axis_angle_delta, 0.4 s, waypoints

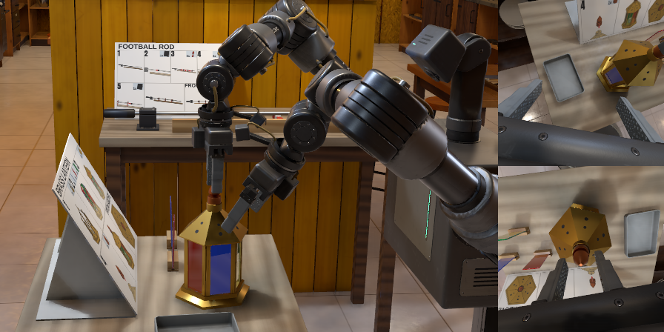R 511 -112 1062, 0 0 -100, -9 100 0, 41. L 480 79 1064, 46 -28 -84, -53 -85 0, 110. Camera 684 1446 1559, -15 -95 -28, -99 15 3

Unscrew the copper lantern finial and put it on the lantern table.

right position: 0.0 -0.1 -2.6; rotation: 0.97 0.21 -0.09 0.1; gripper: 4.0
left position: 0.0 0.0 0.0
